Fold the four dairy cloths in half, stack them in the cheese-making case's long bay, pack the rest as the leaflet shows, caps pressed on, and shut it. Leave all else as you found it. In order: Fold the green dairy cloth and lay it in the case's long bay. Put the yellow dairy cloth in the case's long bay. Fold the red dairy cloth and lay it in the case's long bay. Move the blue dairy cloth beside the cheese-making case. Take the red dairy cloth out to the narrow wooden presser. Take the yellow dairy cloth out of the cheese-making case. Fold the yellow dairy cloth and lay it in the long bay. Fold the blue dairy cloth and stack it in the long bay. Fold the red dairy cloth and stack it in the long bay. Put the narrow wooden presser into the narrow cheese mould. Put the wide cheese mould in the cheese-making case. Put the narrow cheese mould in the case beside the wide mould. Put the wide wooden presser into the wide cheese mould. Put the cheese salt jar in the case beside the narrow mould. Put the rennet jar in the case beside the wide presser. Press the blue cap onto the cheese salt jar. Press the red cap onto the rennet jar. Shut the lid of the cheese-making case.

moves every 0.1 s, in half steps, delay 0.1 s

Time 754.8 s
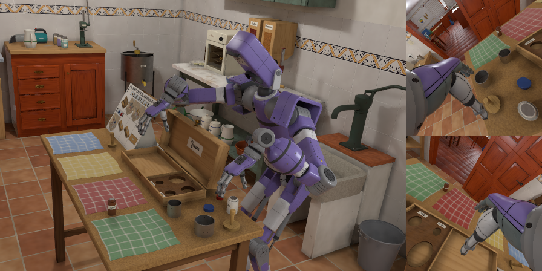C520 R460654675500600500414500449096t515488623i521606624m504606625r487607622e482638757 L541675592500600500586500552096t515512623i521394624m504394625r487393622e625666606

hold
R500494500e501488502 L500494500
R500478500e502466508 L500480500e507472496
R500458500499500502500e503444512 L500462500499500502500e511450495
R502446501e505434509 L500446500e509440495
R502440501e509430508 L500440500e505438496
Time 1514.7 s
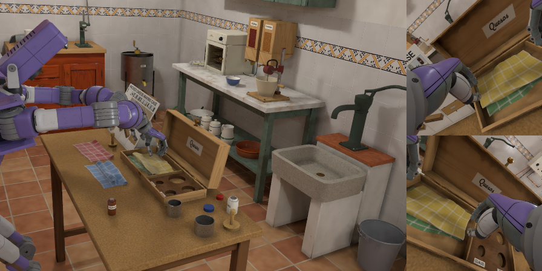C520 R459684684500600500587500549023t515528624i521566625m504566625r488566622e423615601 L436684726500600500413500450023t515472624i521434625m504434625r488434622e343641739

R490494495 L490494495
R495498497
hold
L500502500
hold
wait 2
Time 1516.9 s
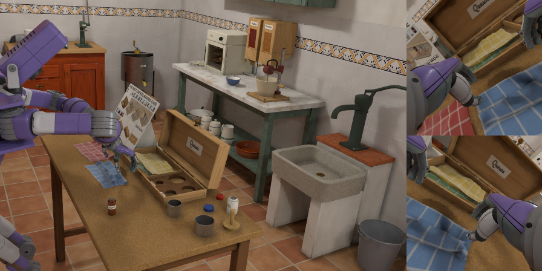C520 R428702669500600500587500549039t515520624i521574625m504574625r488574622e424620590 L407702707500600500415500447041t515481624i521425625m504425625r488425622e328651744

R489548493 L490550495e492522494
R494536495 L494536495
R497524497 L495524497
R498512499 L498512499
Lt500500501
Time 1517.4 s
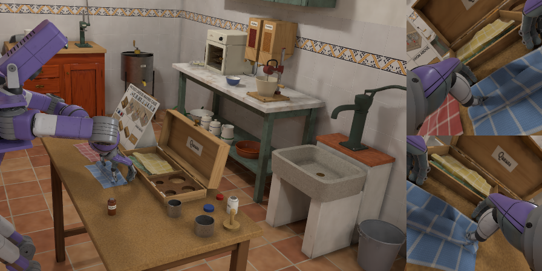C520 R426711668500600501587500549038t515520624i521574625m504574625r488574622e424627592 L404711706500600500415500447040t515480624i521425625m504425625r488425622e326656743

R500508500 Lt500501501
hold
Rt501502500i500498500m500498500r500497500 Lt500498500i500503500m500502500r500503500
Rt501505500i500496500m500495500r500495500 Lt500496500i500505500m500505500r500505500
Rr500495500 Li500505500r500505500
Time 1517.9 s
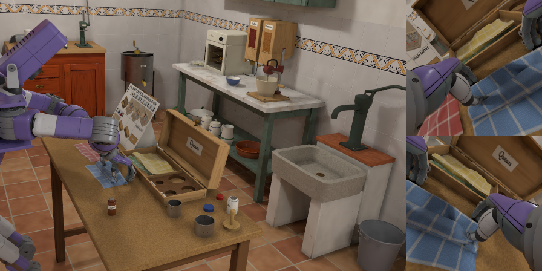C520 R426711668499600500587500549037t514521624i521573625m504573625r488573622e424627592 L404711706500600499415499447038t515480624i521427625m504426625r488426622e326656743

Ri500496500m500495500r500495500 Lt500496500i500505500m500505500r500505500
Ri500496500m500495500r500495500 Lt500496500i500505500m500505500r500505500
Rt501504500i500496500r500495500 Lt500496500i500505500m500505500r500505500
Ri500496500m500495500r500495500 Lt500495500i500505500m500505500r500505500
Rt501505500i500496500m500495500r500495500 Li500506500m500505500r500505500
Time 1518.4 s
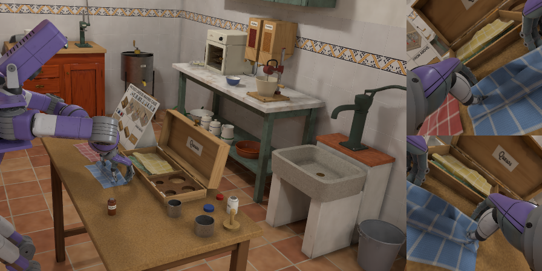C520 R426711668499600500587501549028t514523624i521566625m504565625r488565622e424627592 L404711706499600499415499447029t515478624i521435626m504434625r488434622e326656743

Rt501500500i500496500r500495500 Lt500499500i500506500m500505500r500505500
Ri500496500m500495500r500495500 Li500506500m500505500r500505500
Ri500496500m500495500r500495500 Li500506500m500505500r500505500
Ri500496500m500495500r500494500 Li500506500m500505500r500505500
Ri500496500m500495500r500494500 Li500506500m500505500r500505500
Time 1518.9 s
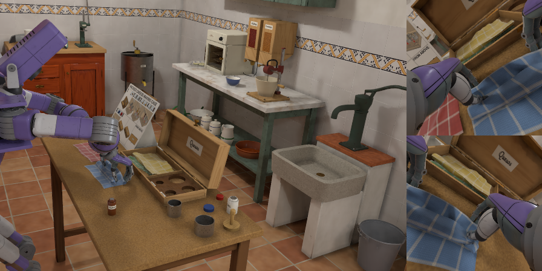C520 R426711668499600500587500549022t514522624i521560625m504558625r488557622e424627592 L404711706499600499415499447021t515479625i521443626m504442625r488442622e326656743

Ri500495500m500495500r500494500 Li500506500m500505500r500505500
Ri500495500m500495500r500494500 Li500507499m500505500r500505500
Ri500495500m500494499r500494500 Li500506498m500505500r500505500
Ri500494500m500494499 Lm500505500r500505500
Ri499494499m500493499 Lt500494500m500501500r500505500
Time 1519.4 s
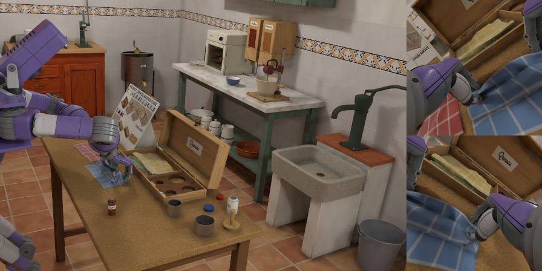C520 R426711668500600500587500549018t514521624i522555626m504553626r487548622e424627592 L404711706499600499415499447012t515479625i521454624m504449626r488449622e326656743

Ri499493499 Lt501482497i499504498m500503498
Rt501512499m500497498 Lt503469491i499509495m500507496
Rt502525494i499489495m500494496 Lt504461486i498512493m501510495
Rt504535489i498484493m501492495
Rt504534487i498484492m501491496
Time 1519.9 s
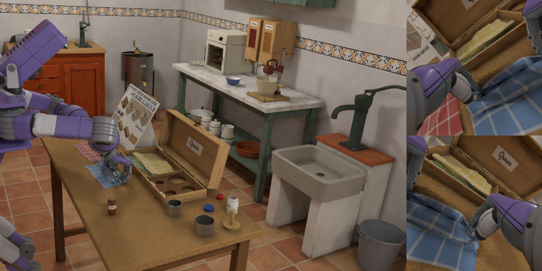C520 R426711668499600500587500549000t515531623i521546624m504546624r488547622e424627592 L404711706500600500415500447000t515470624i520458623m505454624r488454622e326656743

hold
Rt504529488i497484492m500494498 Lt504468487m499507497
Rt504530487m500494497
Lm498507496
hold
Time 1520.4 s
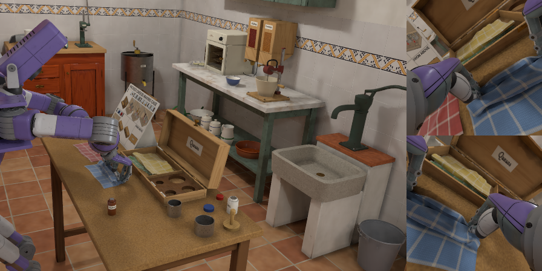C520 R426711668500600501587500549000t515534623i521545624m506543624r488547622e424627592 L405711706500600500415500447000t515469624i521457623m507455624r488453622e326656743

Rt504530487 Lt504468486m498507496
hold
Lm499508496
hold
hold
Lt504467486
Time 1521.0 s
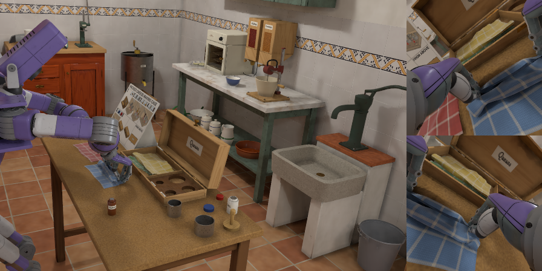C520 R426711668500600501587500549000t515534623i521545624m506544624r488547622e424627592 L405711706500600500415500448000t515469624i521457623m504456624r488454622e326656743

hold
hold
R501504498 L499502502
R501500498 L499498502
R501494498 L499492502
R501488498 L501486502
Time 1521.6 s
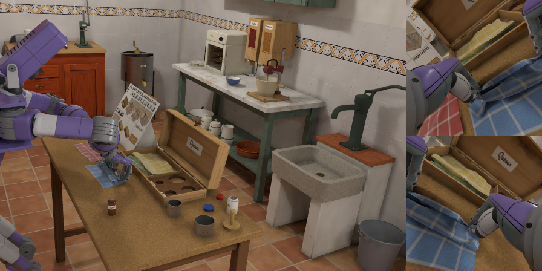C520 R426710668500600501587500549000t515534623i521545624m506544624r488547622e424627592 L404711706500600500415499447000t515468624i521456623m503457623r488454622e326656743

R500482500 L500482500
R500480500 L500480500
R500480500 L500480500
R500482500 L500482500
R500488500 L500486500
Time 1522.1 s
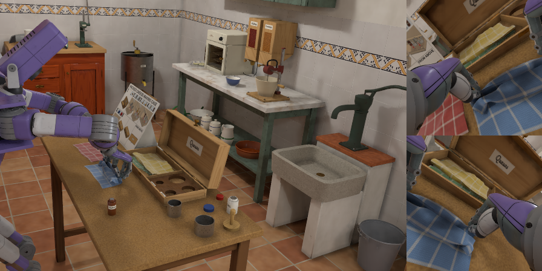C520 R426706668500600501587500549000t515534623i521545624m506544624r488547622e424624590 L404706706500600500415500447000t515468624i521456623m504458623r488454622e326654744

R500492500
L501498502
hold
L500500500
hold
